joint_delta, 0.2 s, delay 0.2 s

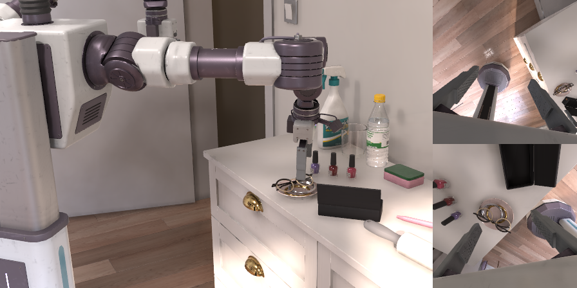R joints 30 91 -36 105 -75 0 10, 374 -526 112, 16 6 -98, -98 -7 -17, 104. L joints 123 -12 -122 57 -75 48 157, 565 -45 309, 0 0 -100, 0 -100 0, 104. Torso joints 731. Camera -1066 -829 690, 88 33 -33, 34 -94 -4

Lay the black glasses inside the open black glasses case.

R675423354477454452235500 L501500500500499501499500
